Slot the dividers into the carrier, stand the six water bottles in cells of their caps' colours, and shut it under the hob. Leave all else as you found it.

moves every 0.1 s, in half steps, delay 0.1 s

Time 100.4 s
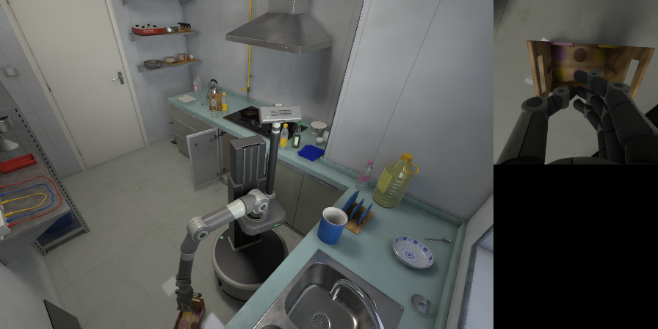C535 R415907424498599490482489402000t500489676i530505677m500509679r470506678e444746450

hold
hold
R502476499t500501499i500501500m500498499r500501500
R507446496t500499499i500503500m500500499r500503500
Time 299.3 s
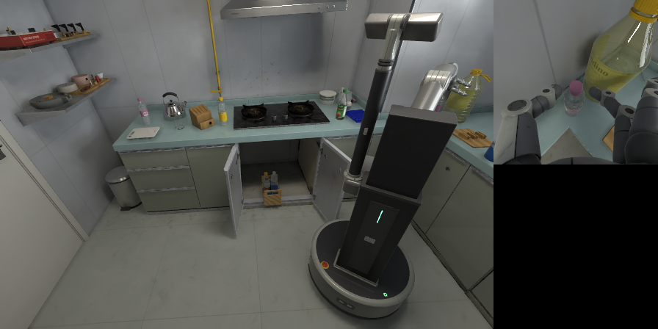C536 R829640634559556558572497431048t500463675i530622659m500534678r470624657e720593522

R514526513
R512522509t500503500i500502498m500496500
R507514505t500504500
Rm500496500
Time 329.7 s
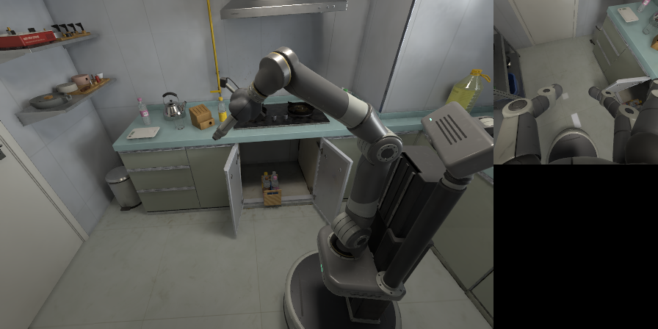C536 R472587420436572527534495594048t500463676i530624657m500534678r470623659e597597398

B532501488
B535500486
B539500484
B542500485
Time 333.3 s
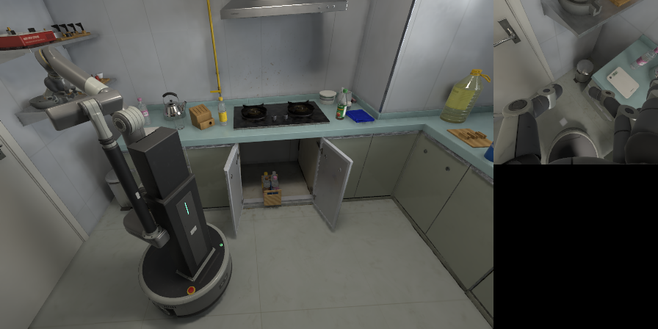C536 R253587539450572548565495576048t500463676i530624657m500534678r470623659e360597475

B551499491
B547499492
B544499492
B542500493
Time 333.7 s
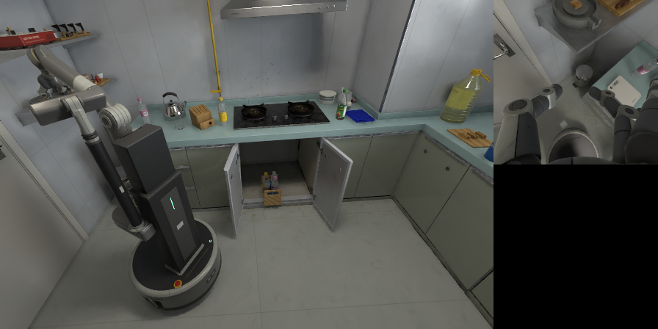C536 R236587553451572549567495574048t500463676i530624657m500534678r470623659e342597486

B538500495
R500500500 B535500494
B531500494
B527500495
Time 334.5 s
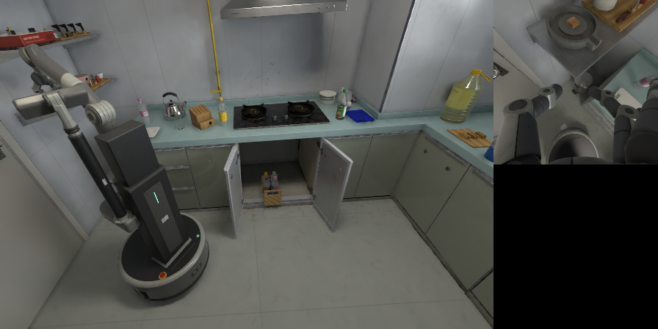C536 R216587569453572551569495572048t500463676i530624657m500534678r470623659e320597499

B508500497
B505500497
hold
hold
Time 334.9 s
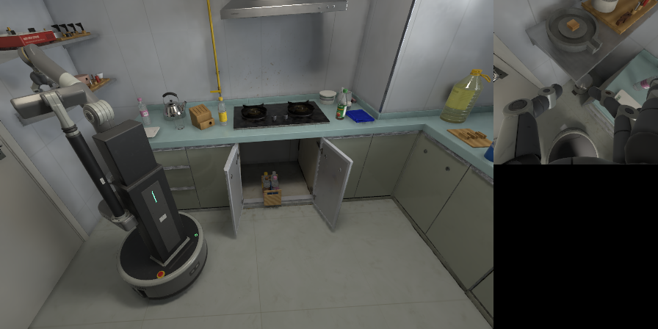C536 R215587570453572551570495572048t500463676i530624657m500534678r470623659e318597500

hold
hold
hold
R518502513500506500500
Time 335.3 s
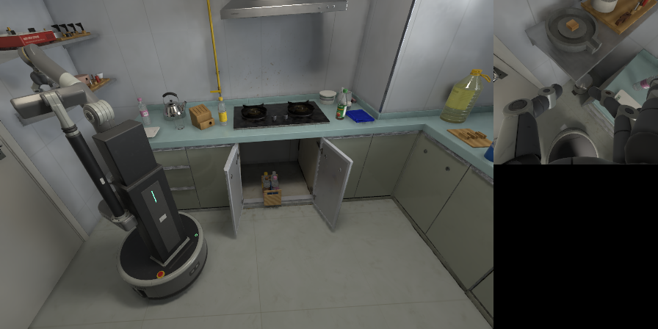C536 R215587570453572551570495571048t500463676i530624657m500534678r470623659e318597500

R539504529499512498500
R559504545497520499500
R572508559497526499500
R571512575499532498500
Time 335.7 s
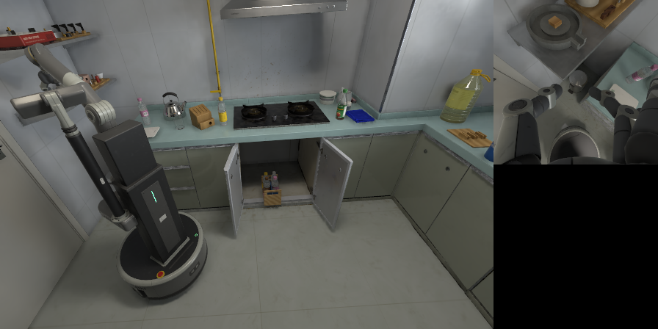C536 R225588578459573555578496563048t500463676i530624657m500534678r470623659e320597500

R563514589499536498500
R541520598499536498500
R528520608502534499500
R520524610503530501500
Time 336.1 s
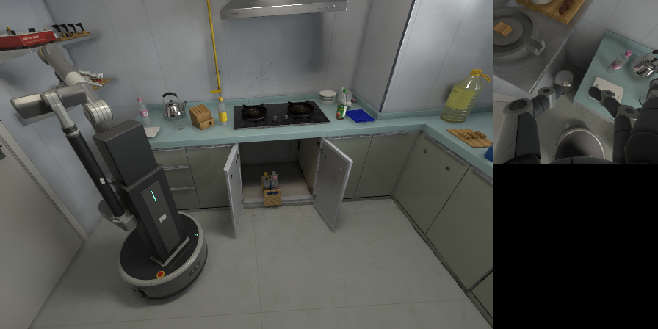C536 R238591599476574563591496540048t500463676i530624657m500534678r470623659e317597500

R517526609505528502500
R522528609505524502500
R527534606505520502500
R535538604507518501500
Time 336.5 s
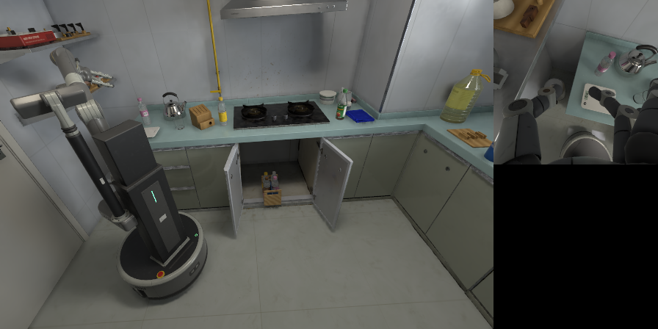C536 R243599627489572569598496519048t500463676i530624657m500534678r470623659e300598509

R542540600507514501500
R546542596507512501500
R553544592507508501500r500503497
R558546587506506503500
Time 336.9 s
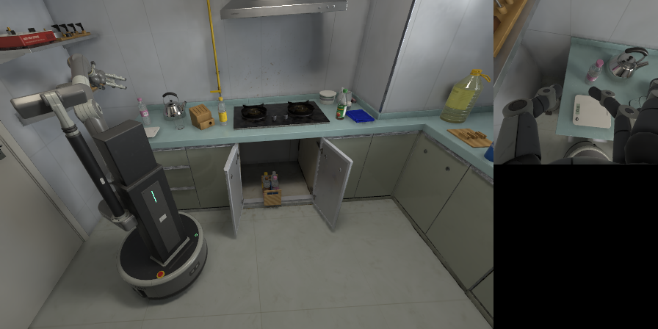C536 R252607646496569572599496510048t500463676i530624657m500534678r470623659e295600514

R562546587508504502500
R563548584507502501500
R561550581507502501500
R553554576
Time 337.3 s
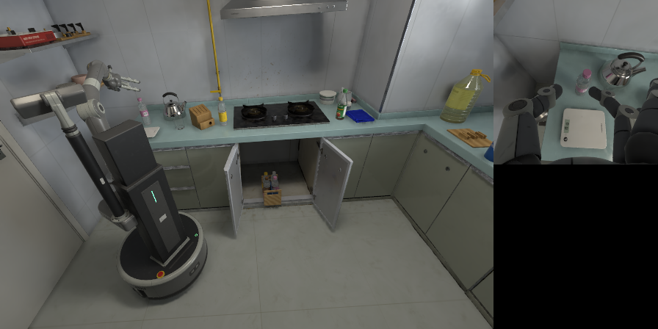C536 R268619667497566575600496507048t500463676i530624657m500534678r470622659e293603524

R541554566505500502500
R525546548
R510534531
R502518515
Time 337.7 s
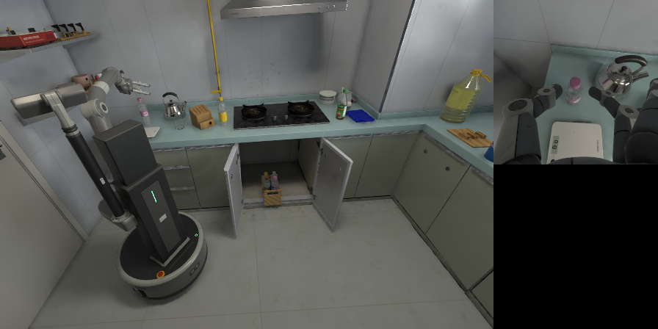C536 R275629679497564576600497506048t500463676i530624657m500534678r470622659e292605531

hold
hold
hold
R497516511
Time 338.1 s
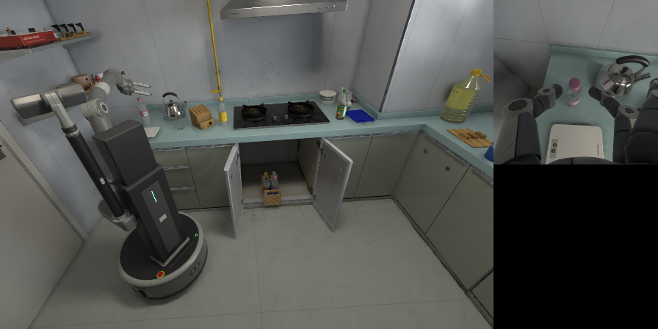C536 R275630680497564577600497506048t500463676i530624657m500534678r470622659e292605531

R497532523
R496542530
R499542530
R498536526
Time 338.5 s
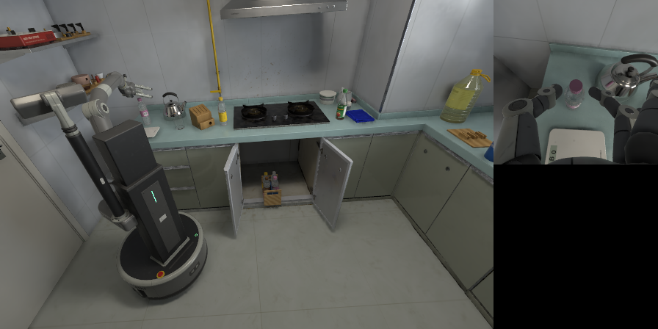C536 R274637685497564576600497506048t500463676i530624657m500534678r470622659e290607534

R498530522
R500526516
R501524513
R499514507
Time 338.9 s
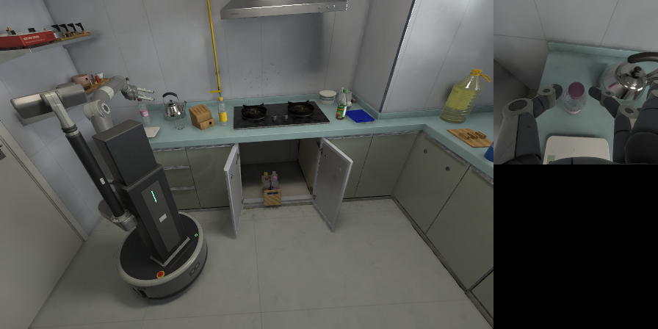C536 R274645690497564577600497506048t500463676i530624657m500534678r470622659e289610539

hold
R500500500
Rt500505500m500496500r500502498
Rt500506500m500495500
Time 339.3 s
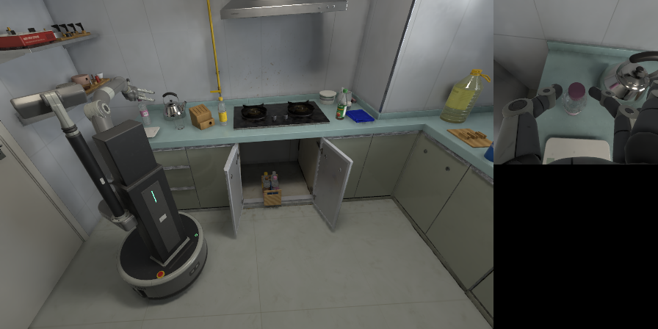C536 R274645690497564577600497506046t500464676i530624657m500534678r470622659e289610539

hold
Rt500506500m500495500r500503497
Rt500506500m500495500
Rt500506500
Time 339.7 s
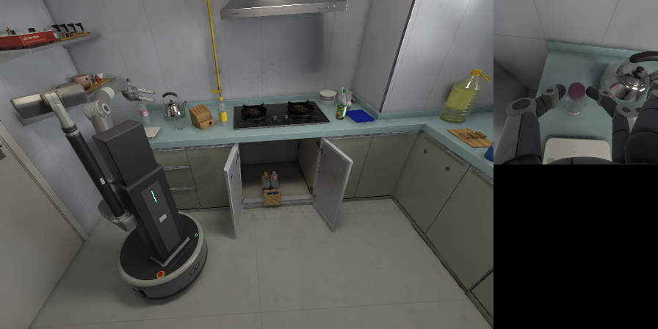C536 R274645690497564577600497506033t500471676i530624657m500527678r470621660e289610539

Rt500506500m500495500
Rt500505500m500500501
Rt500501500m500499500
Rt500509496i500497503m500484494r500502498
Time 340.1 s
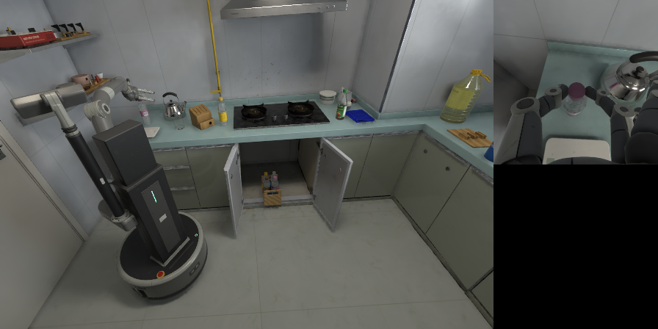C536 R274645690497564577600497506028t500475676i530624657m500526679r470621660e289610539

Rt500518492i500493506m500470487r500498501
Rt500525489i500493506m500462482r500495504
R499498498i500492506r500494505
R499494498i500492506r500495504
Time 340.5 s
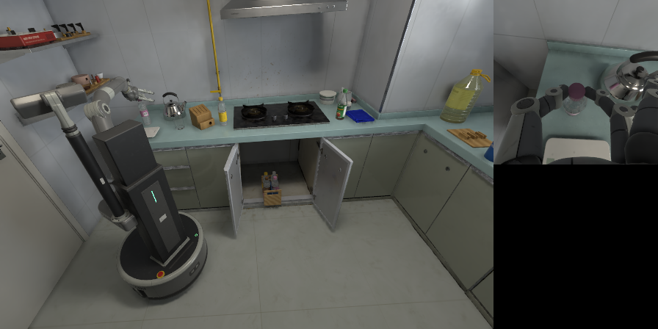C536 R274645690497564577600497506023t500477675i530618663m500524677r470614666e289610539

R499490498i500492506r500496503
R502482499502498499500i500492505
R503474496i500492505r500498501
R508466489502498499500i500493504r500498501
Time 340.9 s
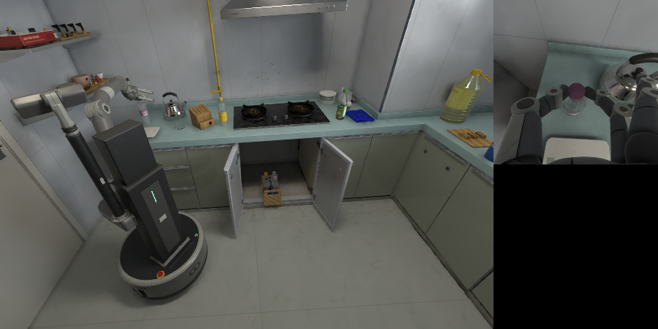C536 R274643690497564577600497507023t500477675i530608670m500523677r470610669e289610539

R512460480502496499500i500493504
R517456470503494501500i500494503r500496502
R522458462504492503500
R526456449505490502500i500496502r500495503
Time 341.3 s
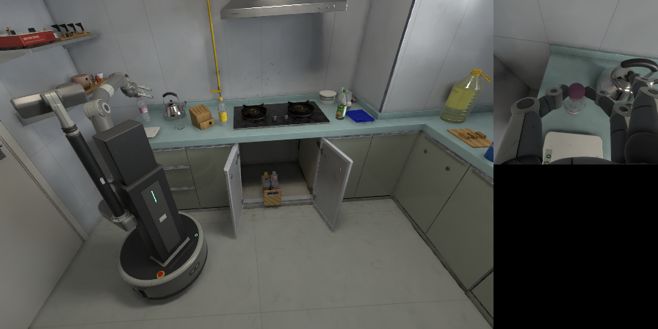C536 R276635685494563578599496511023t500477675i530600674m500523677r470605671e292607535

R529456433504490500500i500496502r500495503
R527458425503492501500
R523466426501494502500
R518470426
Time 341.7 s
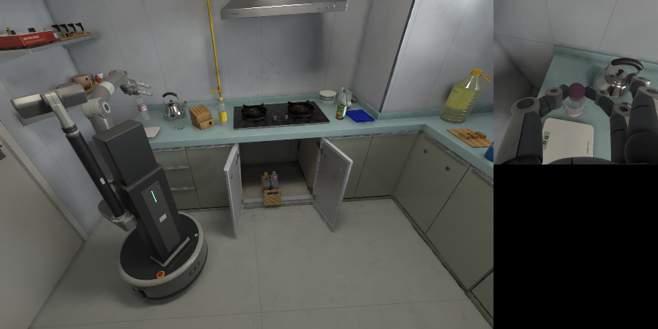C536 R283626669487560579598497518023t500477675i530596676m500523677r470600674e304599517

R515472428
R508476441497504499500
R499480457495506498500
R495486471495506498500
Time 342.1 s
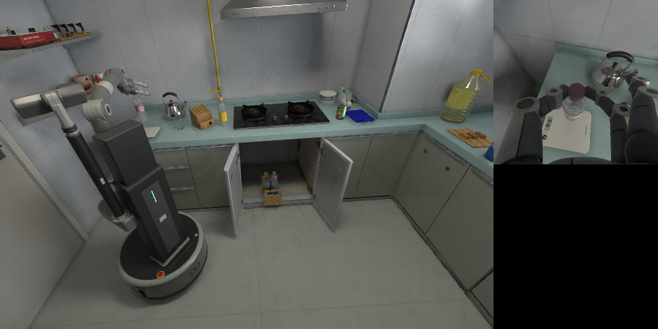C536 R285621655489561579599497516023t500477675i530596676m500523677r470600675e312597506

R497488479495504498500
R495490487495504498500
R494492494497504499500
hold
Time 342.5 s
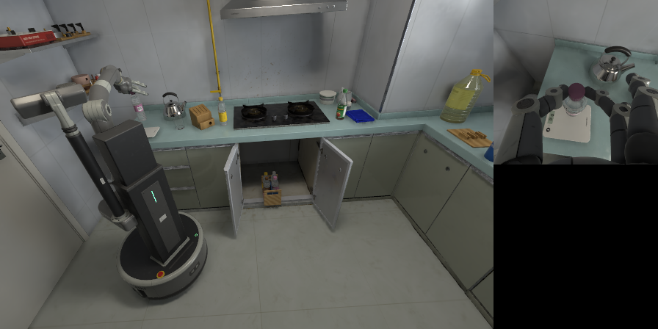C536 R284619652492563577599497513023t500477675i530596676m500523677r470600675e313597505

hold
R500496500
hold
hold
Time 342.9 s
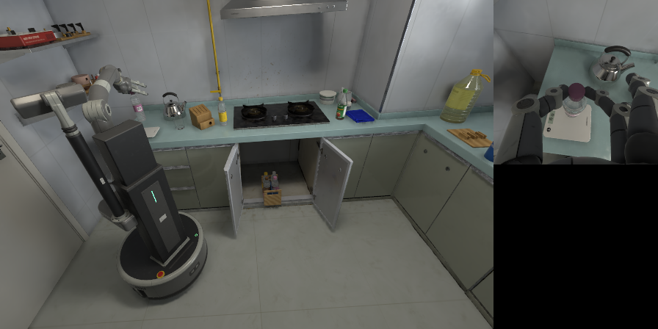C536 R284619652492563577599497513023t500477675i530596676m500523677r470600675e312597505

hold
R502496499
B499500501
B497500501
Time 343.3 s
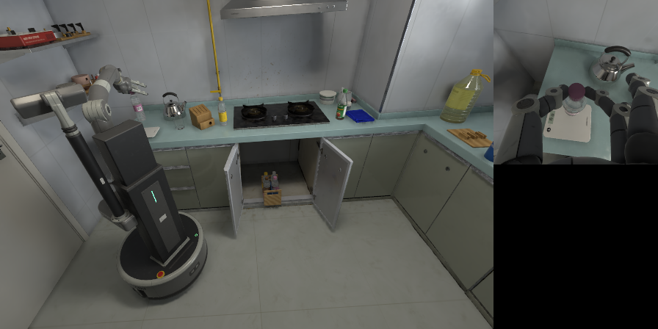C536 R284619652492563577599497513023t500477675i530596676m500523677r470600675e312597505

B495500501
B494500500
B493500500
B492500500
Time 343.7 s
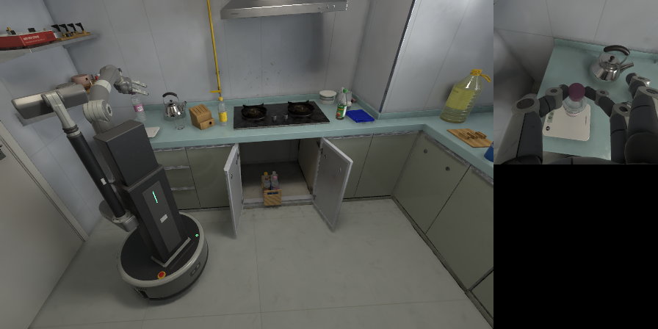C536 R286619651492563577599497513023t500477675i530596676m500523677r470600675e314597504

B491500500
B491500501
B491500501
B490500501
